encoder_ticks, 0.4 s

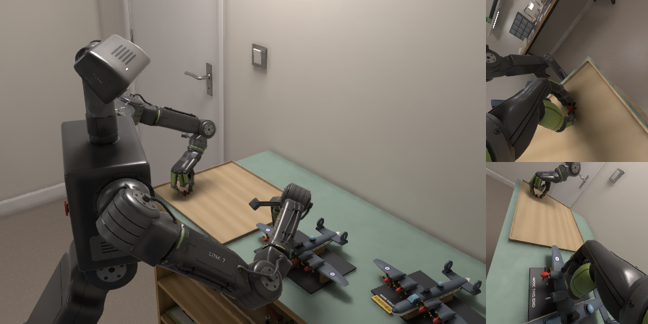R joints 50 8 -56 80 67 -62 -29, 482 116 87, 2 17 -99, 17 97 17, 0, tips 21 44 80, 17 48 125, 6 44 74, -10 40 66, -22 38 59. L joints 52 75 -76 67 107 -100 -172, 300 521 22, 7 -18 -98, 93 38 0, 25, tips 15 -27 124, 24 -67 125, 7 -67 125, -9 -40 66, -21 -39 59. Torso joints 459. Base. Camera -28 -1123 969, 28 85 -45, 95 -31 1
2622,2138,1414,2957,2808,1338,1715,0,21,44,80,17,48,125,6,44,74,-10,40,66,-22,38,59,2645,2897,1185,2813,3266,909,88,25,15,-27,124,24,-67,125,7,-67,125,-9,-40,66,-21,-39,59,459,0,0,2048

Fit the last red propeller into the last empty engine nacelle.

2622,2138,1414,2956,2808,1338,1714,0,21,44,80,17,49,125,6,44,75,-10,40,66,-22,38,59,2642,2896,1185,2812,3265,911,87,23,15,-29,124,24,-65,125,7,-64,125,-10,-40,65,-21,-39,59,460,0,0,2048
